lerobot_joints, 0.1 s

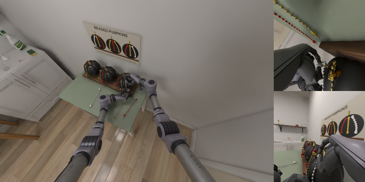R joints 41 -11 36 -102 48 118, 671 92 984, 7 77 -64, 77 37 53, 0, tips 15 36 108, 22 58 110, 5 45 63, -12 43 56, -28 40 50. L joints 26 4 43 -89 68 -50, 634 72 907, 80 -58 17, 43 74 52, 0, tips 13 -35 108, 22 -55 110, 5 -45 63, -12 -43 56, -28 -41 51. Torso joints 575. Base. Head 0 60. Camera 226 0 1592, 50 0 -87, 0 -100 0
{"right_j1.pos": 41.0, "right_j2.pos": -10.7, "right_j3.pos": 35.6, "right_j4.pos": -101.8, "right_j5.pos": 48.2, "right_j6.pos": 117.6, "right_grip.pos": 0, "right_thumb_x.pos": 14.9, "right_thumb_y.pos": 36.3, "right_thumb_z.pos": 108.4, "right_index_x.pos": 21.8, "right_index_y.pos": 57.5, "right_index_z.pos": 110.1, "right_middle_x.pos": 5.0, "right_middle_y.pos": 45.0, "right_middle_z.pos": 62.9, "right_ring_x.pos": -11.8, "right_ring_y.pos": 43.3, "right_ring_z.pos": 55.7, "right_little_x.pos": -27.8, "right_little_y.pos": 40.5, "right_little_z.pos": 50.3, "left_j1.pos": 26.1, "left_j2.pos": 3.6, "left_j3.pos": 42.9, "left_j4.pos": -89.5, "left_j5.pos": 67.9, "left_j6.pos": -50.0, "left_grip.pos": 0, "left_thumb_x.pos": 12.8, "left_thumb_y.pos": -35.4, "left_thumb_z.pos": 108.3, "left_index_x.pos": 21.6, "left_index_y.pos": -55.1, "left_index_z.pos": 109.7, "left_middle_x.pos": 5.0, "left_middle_y.pos": -45.1, "left_middle_z.pos": 62.7, "left_ring_x.pos": -11.8, "left_ring_y.pos": -43.2, "left_ring_z.pos": 55.5, "left_little_x.pos": -27.9, "left_little_y.pos": -40.8, "left_little_z.pos": 50.8, "t1.pos": 575.2, "forward.pos": 0.0, "left.pos": 0.0, "turn_left.pos": 0.0, "pan.pos": 0.1, "tilt.pos": 59.9}

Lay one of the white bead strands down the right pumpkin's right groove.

{"right_j1.pos": 41.3, "right_j2.pos": -10.8, "right_j3.pos": 35.0, "right_j4.pos": -101.6, "right_j5.pos": 48.0, "right_j6.pos": 117.1, "right_grip.pos": 0, "right_thumb_x.pos": 17.9, "right_thumb_y.pos": 51.3, "right_thumb_z.pos": 100.4, "right_index_x.pos": 20.8, "right_index_y.pos": 44.0, "right_index_z.pos": 101.6, "right_middle_x.pos": 5.0, "right_middle_y.pos": 45.0, "right_middle_z.pos": 62.8, "right_ring_x.pos": -11.7, "right_ring_y.pos": 42.9, "right_ring_z.pos": 55.6, "right_little_x.pos": -27.5, "right_little_y.pos": 40.1, "right_little_z.pos": 50.7, "left_j1.pos": 26.8, "left_j2.pos": 3.6, "left_j3.pos": 41.8, "left_j4.pos": -89.3, "left_j5.pos": 68.0, "left_j6.pos": -50.6, "left_grip.pos": 0, "left_thumb_x.pos": 17.4, "left_thumb_y.pos": -49.7, "left_thumb_z.pos": 101.5, "left_index_x.pos": 20.6, "left_index_y.pos": -41.6, "left_index_z.pos": 101.7, "left_middle_x.pos": 5.0, "left_middle_y.pos": -45.5, "left_middle_z.pos": 62.3, "left_ring_x.pos": -11.6, "left_ring_y.pos": -43.3, "left_ring_z.pos": 55.5, "left_little_x.pos": -27.7, "left_little_y.pos": -40.9, "left_little_z.pos": 50.8, "t1.pos": 575.0, "forward.pos": 0.1, "left.pos": 0.2, "turn_left.pos": 0.0, "pan.pos": 0.1, "tilt.pos": 59.9}
